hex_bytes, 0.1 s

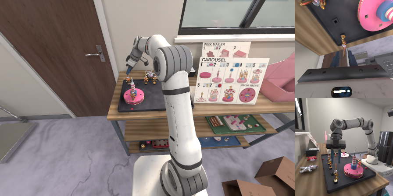R -142 383 663, -45 88 12, -26 0 -97, 26. Base. Camera 518, 0 71 71, 100 0 0

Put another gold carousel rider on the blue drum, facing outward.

804803859800800800C3F800800800
